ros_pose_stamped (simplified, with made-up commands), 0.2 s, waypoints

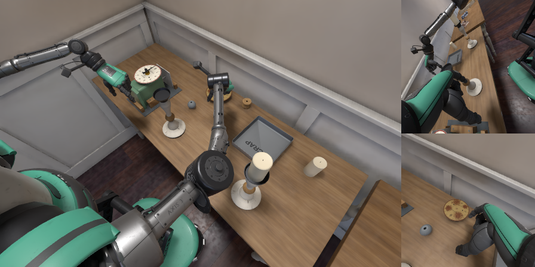R 700 -84 182, -1 35 -94, 99 -12 -6, 53, tips 15 0 125, 15 93 126, 6 43 74, -10 40 66, -21 39 59. L 452 217 253, 0 1 -100, -10 99 1, 61, tips 15 5 124, 15 -98 125, 7 -43 74, -10 -40 66, -21 -40 59. Base. Camera 174 -375 794, 42 33 -84, 51 -86 -8
right_pose: {position: {x: 0.6995, y: -0.0842, z: 0.1822}, orientation: {x: -0.738, y: -0.650, z: -0.115, w: 0.139}}
right_gripper: {position: 0.0530}
right_thumb: {thumb_x: 0.0151, thumb_y: 0.0004, thumb_z: 0.1247}
right_index: {index_x: 0.0147, index_y: 0.0933, index_z: 0.1257}
right_middle: {middle_x: 0.0065, middle_y: 0.0434, middle_z: 0.0739}
right_ring: {ring_x: -0.0097, ring_y: 0.0400, ring_z: 0.0662}
right_little: {little_x: -0.0213, little_y: 0.0389, little_z: 0.0594}
left_pose: {position: {x: 0.4524, y: 0.2168, z: 0.2526}, orientation: {x: 0.050, y: -0.999, z: -0.004, w: 0.002}}
left_gripper: {position: 0.0605}
left_thumb: {thumb_x: 0.0151, thumb_y: 0.0047, thumb_z: 0.1243}
left_index: {index_x: 0.0152, index_y: -0.0982, index_z: 0.1250}
left_middle: {middle_x: 0.0066, middle_y: -0.0434, middle_z: 0.0738}
left_ring: {ring_x: -0.0099, ring_y: -0.0403, ring_z: 0.0661}
left_little: {little_x: -0.0211, little_y: -0.0396, little_z: 0.0595}
base: {forward: 0.0000, left: 0.0000, turn_left: 0.000}

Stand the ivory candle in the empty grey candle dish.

right_pose: {position: {x: 0.7064, y: -0.1372, z: 0.2135}, orientation: {x: -0.743, y: -0.652, z: -0.096, w: 0.118}}
right_gripper: {position: 0.0531}
right_thumb: {thumb_x: 0.0144, thumb_y: 0.0010, thumb_z: 0.1247}
right_index: {index_x: 0.0148, index_y: 0.0929, index_z: 0.1257}
right_middle: {middle_x: 0.0064, middle_y: 0.0433, middle_z: 0.0735}
right_ring: {ring_x: -0.0099, ring_y: 0.0400, ring_z: 0.0666}
right_little: {little_x: -0.0209, little_y: 0.0395, little_z: 0.0593}
left_pose: {position: {x: 0.4244, y: 0.2540, z: 0.2250}, orientation: {x: 0.049, y: -0.999, z: -0.005, w: 0.004}}
left_gripper: {position: 0.0606}
left_thumb: {thumb_x: 0.0152, thumb_y: 0.0048, thumb_z: 0.1243}
left_index: {index_x: 0.0153, index_y: -0.0976, index_z: 0.1250}
left_middle: {middle_x: 0.0067, middle_y: -0.0434, middle_z: 0.0739}
left_ring: {ring_x: -0.0099, ring_y: -0.0405, ring_z: 0.0661}
left_little: {little_x: -0.0207, little_y: -0.0391, little_z: 0.0594}
base: {forward: 0.0002, left: -0.0001, turn_left: 0.000}
